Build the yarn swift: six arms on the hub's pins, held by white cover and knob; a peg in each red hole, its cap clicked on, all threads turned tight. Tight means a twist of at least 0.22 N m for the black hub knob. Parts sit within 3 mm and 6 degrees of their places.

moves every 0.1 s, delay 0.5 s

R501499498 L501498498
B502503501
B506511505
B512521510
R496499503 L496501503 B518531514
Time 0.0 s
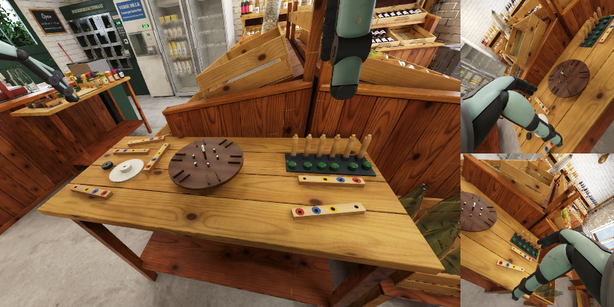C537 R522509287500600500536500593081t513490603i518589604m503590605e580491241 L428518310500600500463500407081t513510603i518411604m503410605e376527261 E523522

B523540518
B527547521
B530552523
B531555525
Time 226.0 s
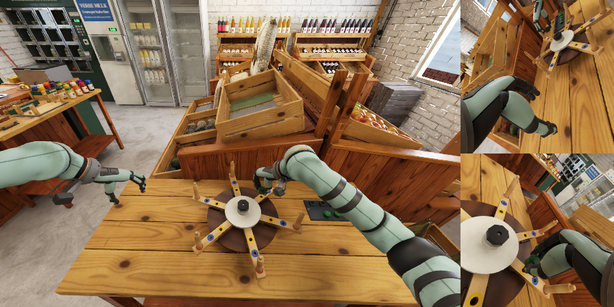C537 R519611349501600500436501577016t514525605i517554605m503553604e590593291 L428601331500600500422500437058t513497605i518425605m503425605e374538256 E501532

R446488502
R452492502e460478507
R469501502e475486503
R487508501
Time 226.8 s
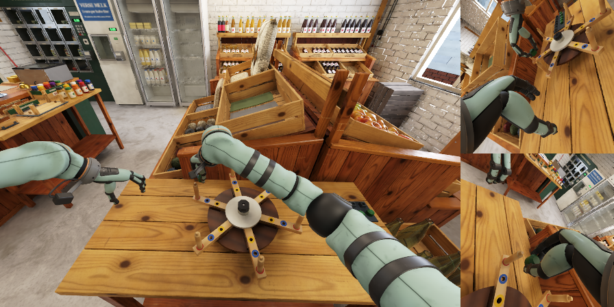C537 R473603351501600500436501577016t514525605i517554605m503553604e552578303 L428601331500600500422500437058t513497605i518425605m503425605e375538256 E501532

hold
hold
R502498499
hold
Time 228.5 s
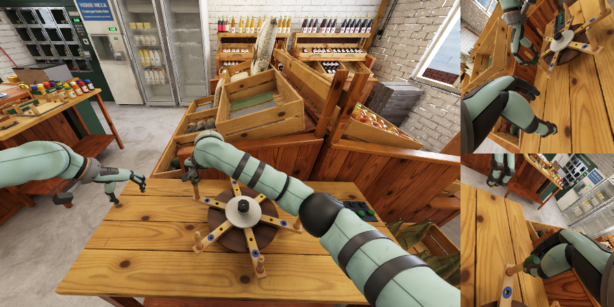C537 R471607352499600498436501577016t514525605i517554605m503553604e551581302 L428600331500600500422500437058t513497605i518425605m503425605e375538256 E501532

hold
hold
Rt499502499i501500500m500500501
Rt501500500i500499500m500499500
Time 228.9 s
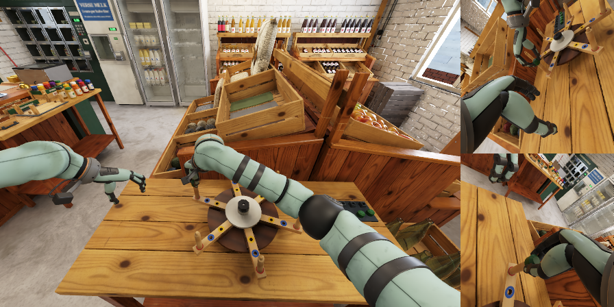C537 R471609351499600498436501577016t514525605i517554605m503553604e552582302 L428600331500600500422500437058t513497605i518425605m503425605e375538256 E501532

R501497499t500499500i500501500m500501500
Rt500499500i499501500m500501499
Rt500499500i500502500m500502500
Rt500498500i500503500m500503500
Rt500492499i500508500m500509500
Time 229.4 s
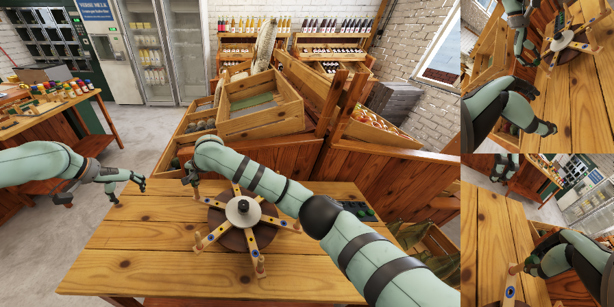C537 R471609351499600498436501577018t514524605i517554605m503554605e552582302 L428600331500600500422500437058t513497605i518425605m503425605e375538256 E501532

R501497499t499493499i500507500m500508500
R502487498t499495499i501504500m500505500
R506478498
R523480497
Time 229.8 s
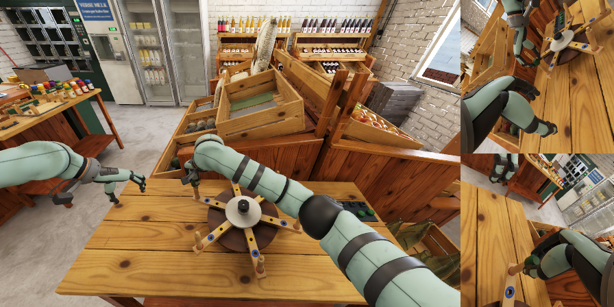C537 R471608351499600498436501577022t514522605i517557606m503556605e552581302 L428600331500600500422500437058t513497605i518425605m503425605e375538256 E501532

R542487496
R554498496
R559507496500500500500
R561512495
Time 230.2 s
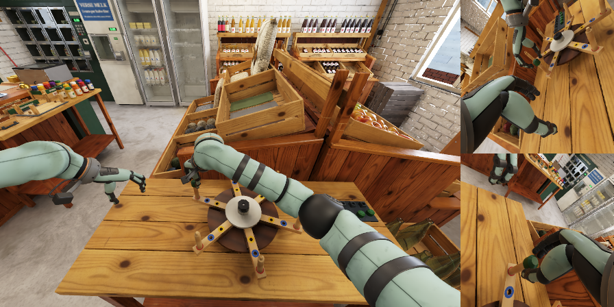C537 R472604351499600498436500577035t513516604i518563606m503563605e552579302 L428601331500600500422500437058t513497605i518425605m503425605e375538256 E501532

R560514495
R560514495500500499500
R560514495
R560514494
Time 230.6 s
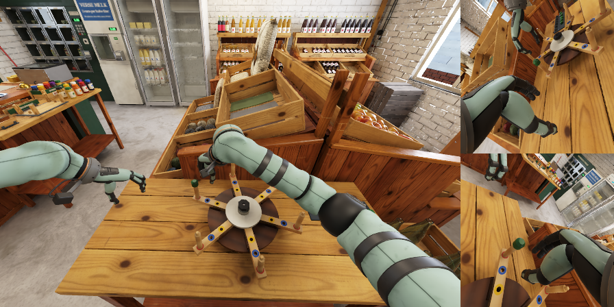C537 R493603350498600499436500577035t513516604i518563606m503563605e571584301 L428600331500600500422500437058t513497605i518425605m503425605e374538256 E501532

R561514495
R560514495e535506469
R559514495e531505469
R559514495500500499500e530502469
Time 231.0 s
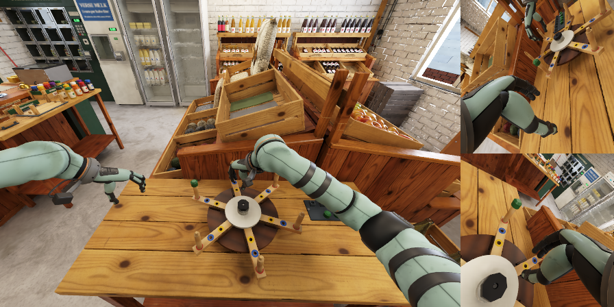C537 R515608349499600500436499577035t513516604i518563606m503563605e593589292 L428600331500600500422500437058t513497605i518425605m503425605e374538256 E501532

R559513495e527500470
R559513496
R559515496
R558518495
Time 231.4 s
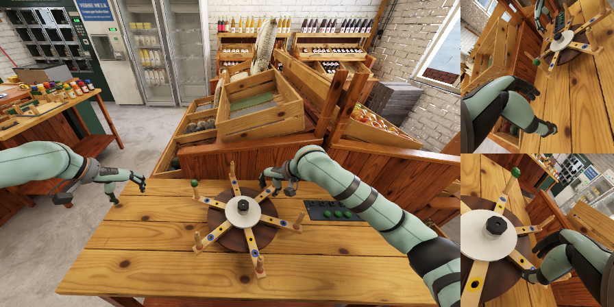C537 R545616347499600499436500577035t513516604i518563606m503563605e609592279 L428601331500600500422500437058t513497605i518425605m503425605e374538256 E501532

R555520495
R549523496
R540524497501500499500e500509487
R525521498
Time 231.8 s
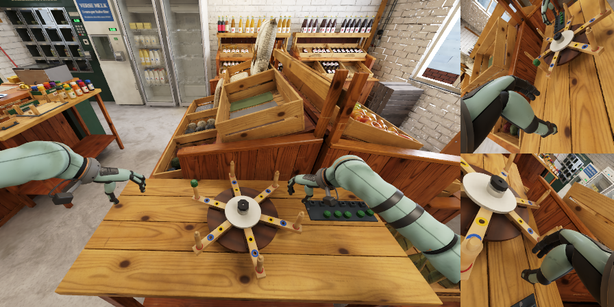C537 R567621346499600499436500577035t513516604i518563606m503563605e620591265 L428600331500600500422500437058t513497605i518425605m503425605e374538256 E501532

R510516498
R502508499
R500501499
hold
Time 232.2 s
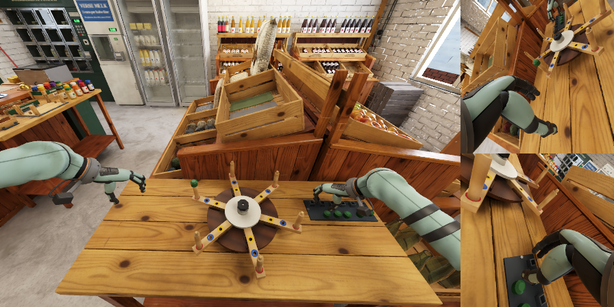C537 R590631345499600500436500577035t513516604i518563606m503563605e624593257 L428600331500600500422500437058t513497605i518425605m503425605e374538257 E501532

hold
hold
hold
R499498499
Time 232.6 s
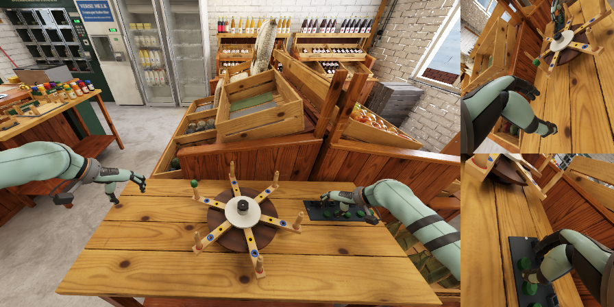C537 R595638344500600500436500577035t513516604i518563606m503563605e623595256 L428601332500600500422500437058t513497605i518425605m503425605e374538257 E501532

hold
R499499499
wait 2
R500505499
R499511499
R499512499
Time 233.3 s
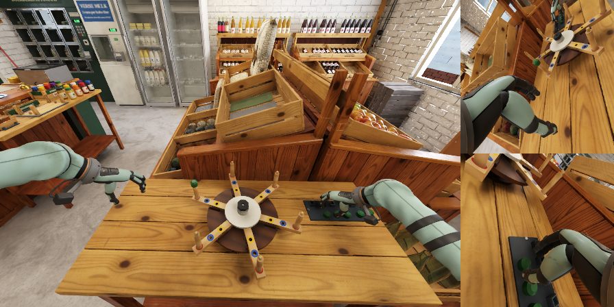C537 R594638344500600500436500577035t513516604i518563606m503563605e623595256 L428601332500600500422500437058t513497605i518425605m503425605e374538257 E501532

R500510499
hold
R500500499
hold
hold
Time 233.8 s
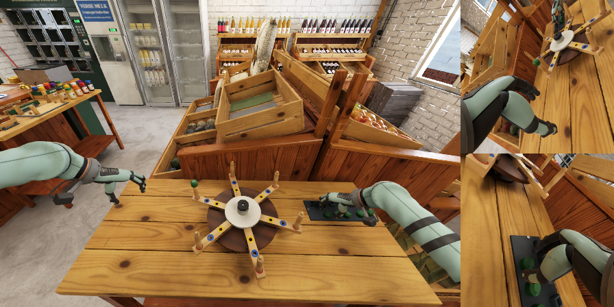C537 R594641344500600500436500577035t513516604i518563606m503563605e621597256 L428601332500600500422500437058t513497605i518425605m503425605e374538257 E501532

Rt501512500i500492500m500493501
hold
Ri500492500m500493500
Rm500495500
Rt500506500i499494499
Rt500509499i499494499m501495499
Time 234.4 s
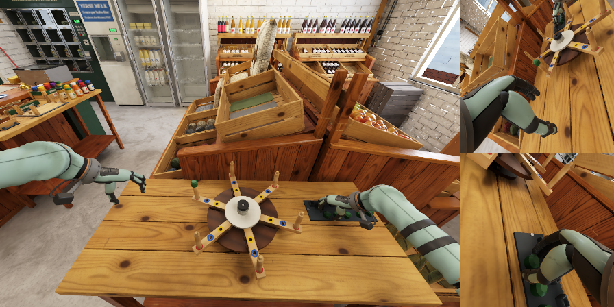C537 R594643344500600500436500577034t513516604i518563606m503563605e621598256 L428601332500600500422500437058t513497605i518425605m503425605e374538257 E501532

Rt500512498m501493498
Rt500512497m501492497
Rt500510497m501492496
Rt499509498m500491496
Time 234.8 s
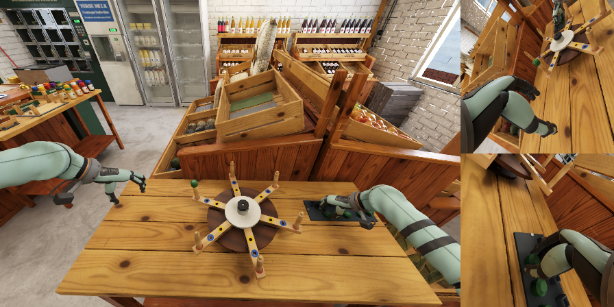C537 R594643344500600500436500577019t514524605i518556606m503556606e621598256 L428601332500600500422500437058t513497605i518425605m503425605e374538257 E501532

hold
hold
R499488499
R496475498
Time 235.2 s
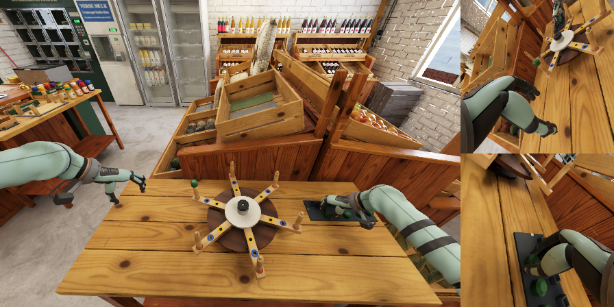C537 R594643344500600500436500577017t514525606i517555606m504554606e621597256 L428601332500600500422500437058t513497605i518425605m503425605e374538257 E501532

R485463494
R473457490
R463456488
R457456487499500500500e503485511
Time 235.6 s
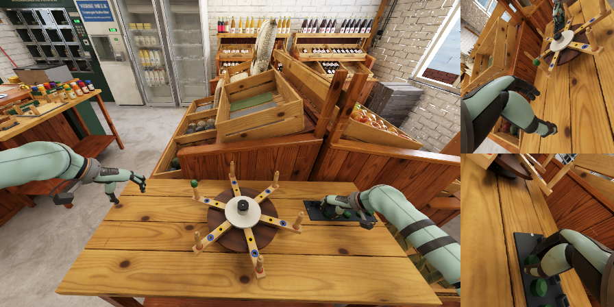C537 R594643344500600500436500577017t514524606i517554606m503553605e622597256 L428601332500600500422500437058t513497605i518425605m503425605e374538257 E501532

R456457486e501486515
R455459485
R452463484
R449469484
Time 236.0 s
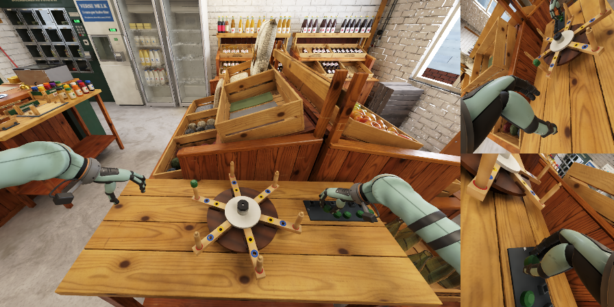C537 R586627342500600500436500577017t514524606i517554606m503552605e626589257 L428601332500600500422500437058t513497605i518425605m503425605e374538257 E501532

R445481482e484498529
R442490481e477505531
R442494481e472506533
R441495481e467505535
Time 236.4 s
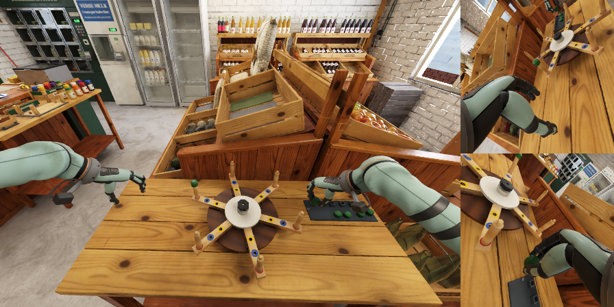C537 R564607335501600500436501577017t514524606i517554606m503552605e626582264 L428600331500600500422500437058t513497605i518425605m503425605e374538257 E501532

R442496481e462503536
R442496481e457501535
R442496481e452500533
R442495481e448498530
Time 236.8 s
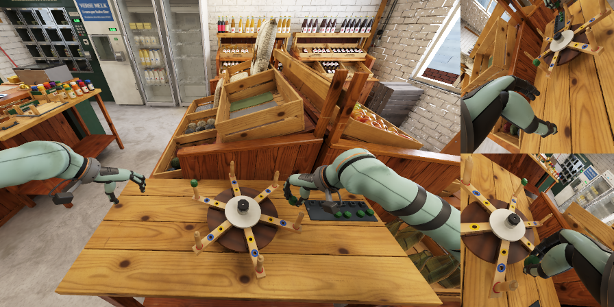C537 R542602328501600500436501577017t514524606i517554606m503552605e616582278 L428601331500600500422500437058t513497605i518425605m503425605e374538257 E501532

R442495480e445496526
R443496480e444495521
R448499482e447496514
R455503485e454500507
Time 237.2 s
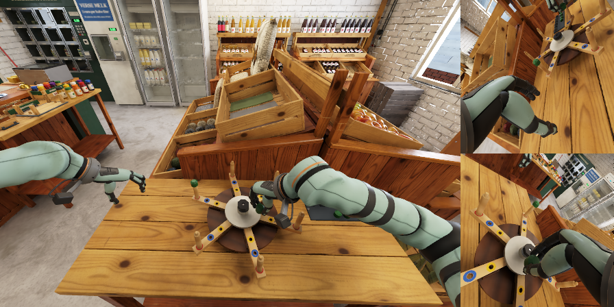C537 R516601320501600500436501577017t514524606i517554606m503552605e598582293 L428600331500600500422500437058t513497605i518425605m503425605e374538256 E501532

R472508490
R488511494
R498507498
hold
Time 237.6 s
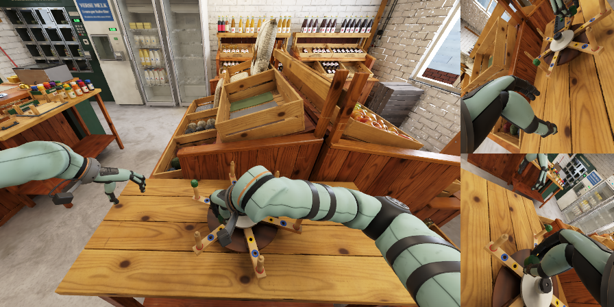C537 R488601311501600500436501577017t514524606i517554606m503552605e574580303 L428601331500600500422500437058t513497605i518425605m503425605e375538256 E501532

hold
hold
hold
hold
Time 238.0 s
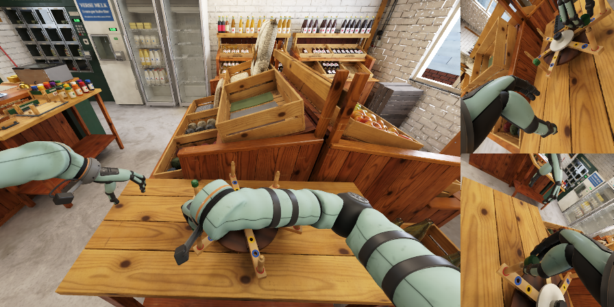C537 R480605308501600500436501577017t514524606i517554606m503552605e566582302 L428601331500600500422500437058t513497605i518425605m503425605e375538257 E501532

hold
R502499498
hold
R502498499
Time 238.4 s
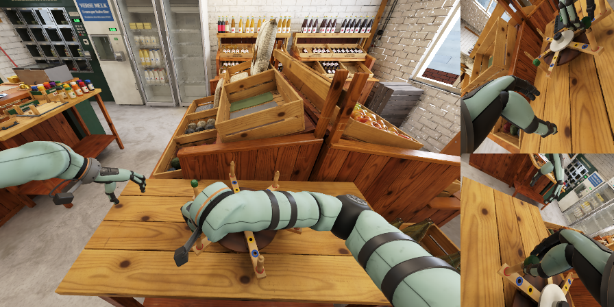C537 R480605308500600500436500577017t514524606i517554606m503552605e566582302 L428601331500600500422500437058t513497605i518425605m503425605e375538257 E501532

hold
hold
R500499500497500500500
R500500500494500500500
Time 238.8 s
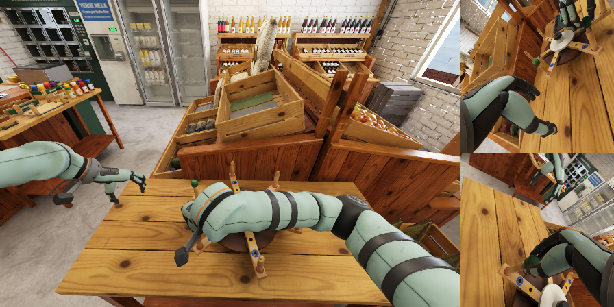C537 R480605308500600500436500577017t514524606i517554606m503552605e566582302 L428601331500600500422500437058t513497605i518425605m503425605e374538257 E501532

R501500500495500500500
R501501499
R501502499
R501503499
R501503499
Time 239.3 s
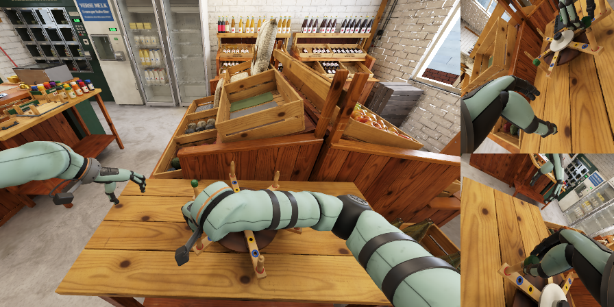C537 R480605308500600496436503577017t514524606i517554606m503552605e566582302 L428601331500600500422500437058t513497605i518425605m503425605e374538257 E501532

R501504498
R501503498
R500502499
hold
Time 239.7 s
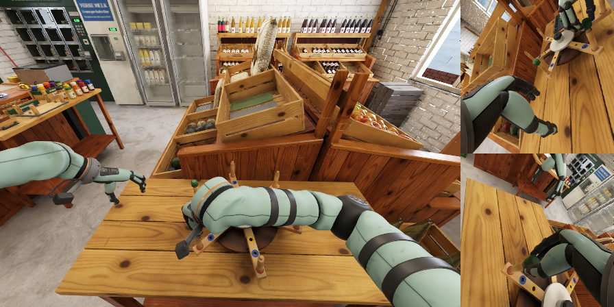C537 R480606308500600493436505577017t514524606i517554606m503552605e566583302 L428601331500600500422500437058t513497605i518425605m503425605e374538257 E501532

hold
hold
Rt499502499i500498499m500501500
Rt500501500i500499500m500499500
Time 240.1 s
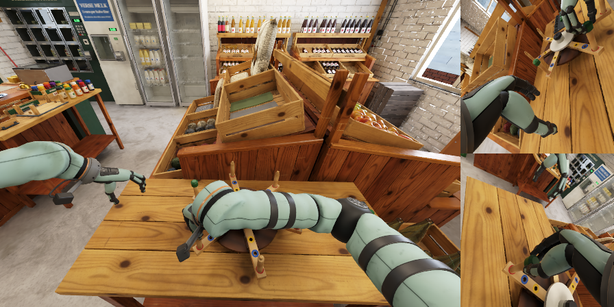C537 R480608308500600493436505577017t514524606i517554606m503552605e566584301 L428601331500600500422500437058t513497605i518425605m503425605e374538257 E501532

Rt500499500i500501500m500501500
Rt500499500i500502500m500501500
R501498499t500498500i500503500m500502500
Rt500497500i500504500m500503500
Rt500493499i500507500m500508500
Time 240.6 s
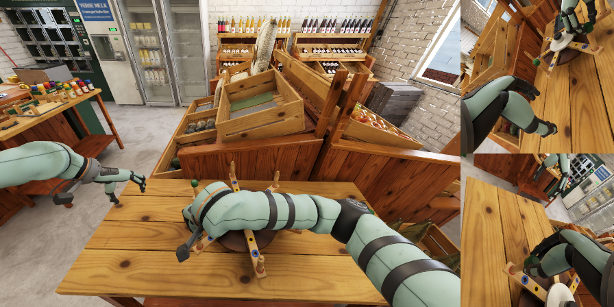C537 R480609308500600493436505577018t513523606i517554606m503553605e566584301 L428601331500600500422500437058t513497605i518425605m503425605e374538257 E501532

R501496499i500507500m500509500
R503488499t500496499m500506500
R507479500i500502499m500502500
R522478504t500500499
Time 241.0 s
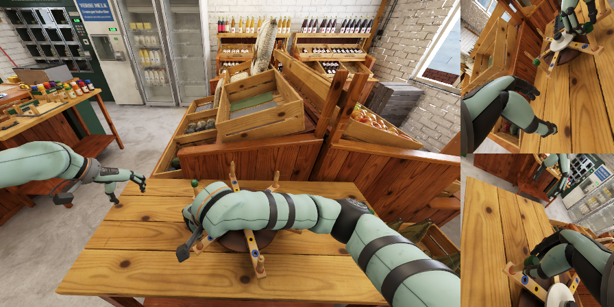C537 R480608308500600493436505577023t513520606i517557606m503555605e566584301 L428601331500600500422500437058t513497605i518425605m503425605e374538257 E501532

R540483510501499501500e537496496
R552491513t500501500e548506488
R557498514500499500500
R558502515500499499500
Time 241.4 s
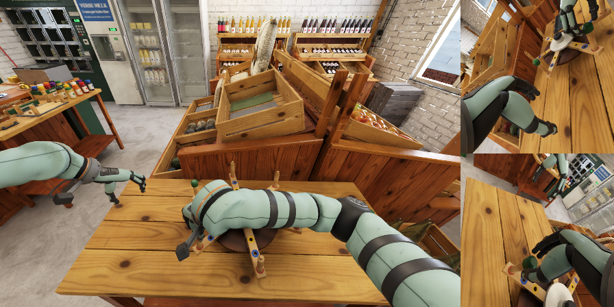C537 R481605308500600493436505577035t513515605i517563606m503563605e567581303 L428601331500600500422500437058t513497605i518425605m503425605e375538257 E501532

R558502515501499499500
R558502515e547506468
R558502515501499500500e543505466
R558502515e539502466
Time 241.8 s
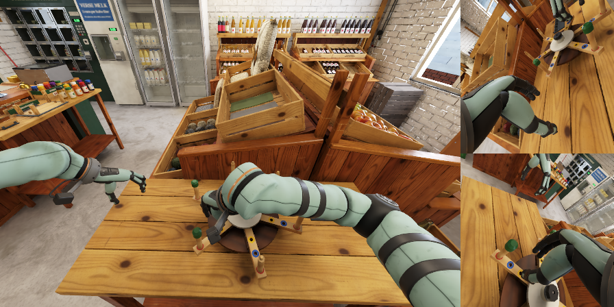C537 R501600314499600494435504576035t513516605i518563605m503563605e587581298 L428601331500600500422500437058t513497605i518425605m503425605e374538257 E501532

R558502515501499499500e534499466
R558501516501499499500e529497467
R557502515501499499500e524497469
R556506515501499499500e519500471
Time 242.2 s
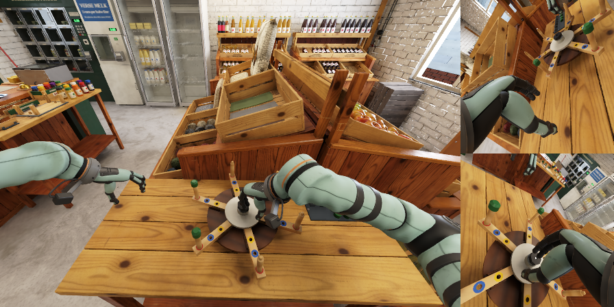C537 R526601322499600496434503575034t513516605i518563605m503563605e608583285 L428601331500600500422501437058t513497605i518425605m503425605e374538257 E501532

R556511515e514502474
R553519514501499500500e509508477
R549527513e504513480
R547532512501499499500e500515485
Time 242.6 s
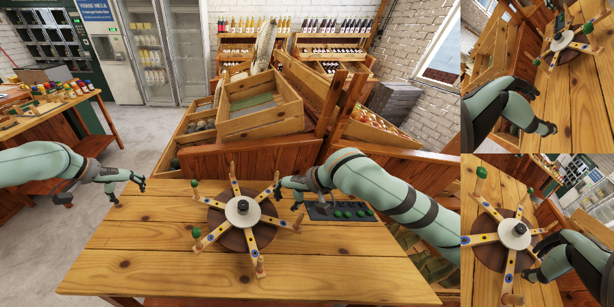C537 R551602329499600497433502574034t513516605i517563605m503563605e622582270 L428601331500600500422500437058t513497605i518425605m503425605e374538257 E501532

R547532512e497515489
R547533512501499499500
R545533512502499499500
R539532511
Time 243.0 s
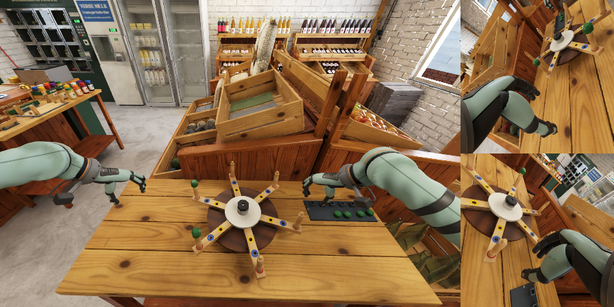C537 R572609335499600498432501573034t513516605i517563605m503563605e626585259 L428601332500600500422500437058t513497605i518425605m503425605e374538257 E501532

R531531509501499499500
R518525505
R507517502
R501508500
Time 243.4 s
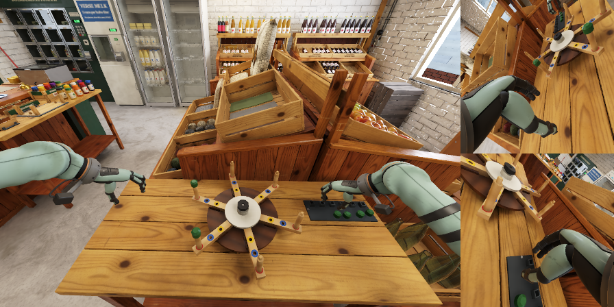C537 R596626342499600499431500572034t513516605i517563605m503563605e625591256 L428601332500600500422500437058t513497605i518425605m503425605e374538257 E501532

hold
hold
hold
hold
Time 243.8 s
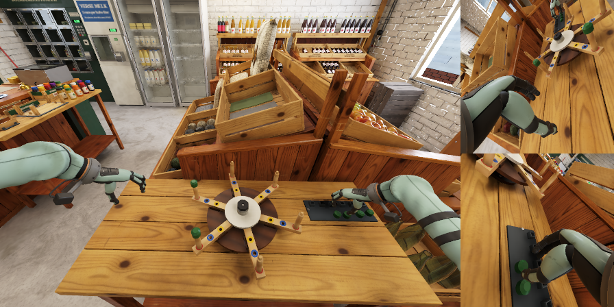C537 R605636344499600500430499571034t513516605i517563605m503563605e622595257 L428601332500600500422500437058t513497605i518425605m503425605e374538257 E501532

hold
R499498499
R498498499
hold
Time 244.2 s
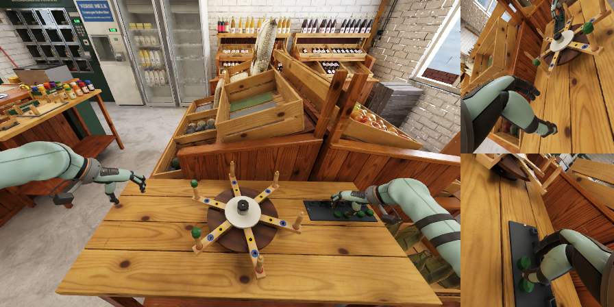C537 R605638345500600500430500571034t513516605i517563605m503563605e622596257 L428601332500600500422500437058t513497605i518425605m503425605e374538257 E501532

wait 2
R500505500
R500511500
R500512500
R500509499
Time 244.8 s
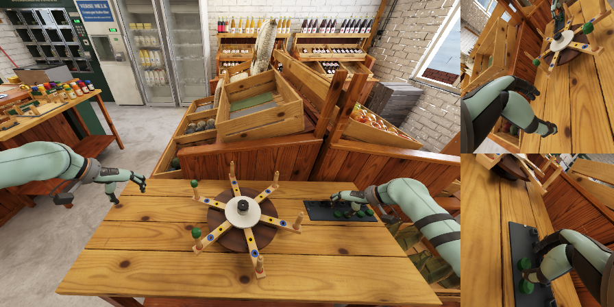C537 R605638345500600500430500571034t513516605i517563605m503563605e622596257 L428601332500600500422500437058t513497605i518425605m503425605e374538257 E501532

R500504499
hold
R499499499
hold
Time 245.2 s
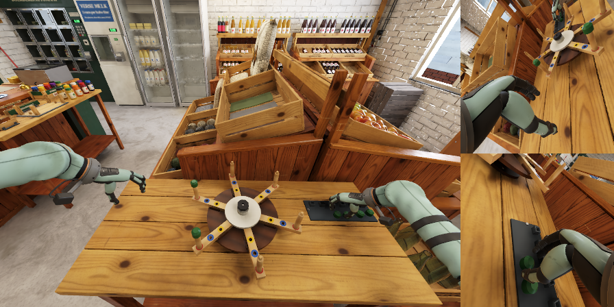C537 R605642345500600500430500571034t513516605i517563605m503563605e620597258 L428601332500600500422500437058t513497605i518425605m503425605e374538257 E501532

Rt500508500i500494500m500494500
Rt501511500i500494501m500493501
Ri500494501m500492500
Ri500494500
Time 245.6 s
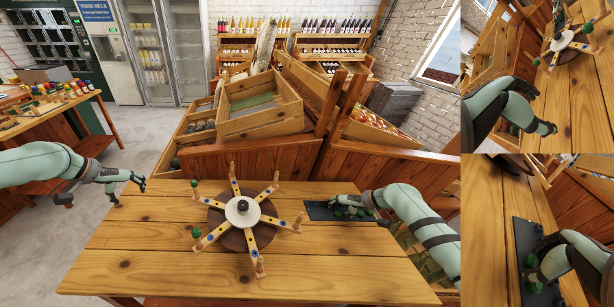C537 R605643345500600500430500571034t513516605i517563605m503563605e620598258 L428601332500600500422500437058t513497605i518425605m503425605e374538257 E501532

Rt500504499i500493499
Rt500506498i500490498m501497499
Rt500508498i500489498m501496499
Rt500510497i500489497m501495498
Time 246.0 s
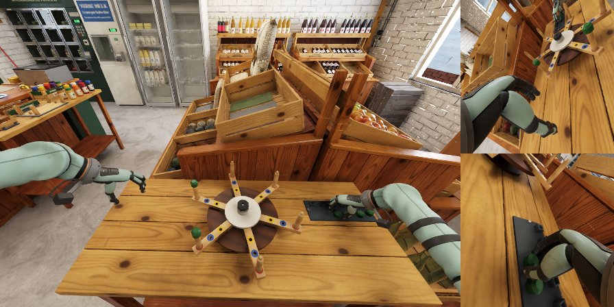C537 R605643345500600500430500571020t514525605i518558606m503556606e620598258 L428601332500600500422500437058t513497605i518425605m503425605e374538257 E501532

Rt500513497i500489497
Rt500516496m500496499
hold
hold
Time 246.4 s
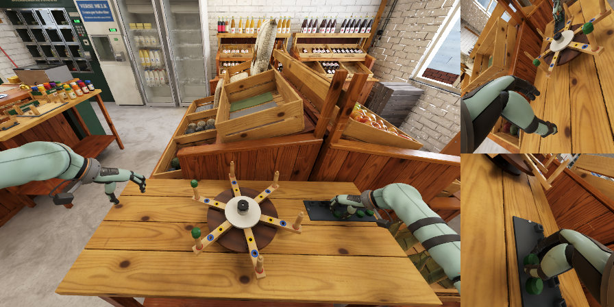C537 R605643345500600500430500571018t514524605i518555606m504554605e620598258 L428601332500600500422500437058t513497605i518425605m503425605e374538257 E501532

hold
R499487499
R496475500500501500500
R484467505500503500500
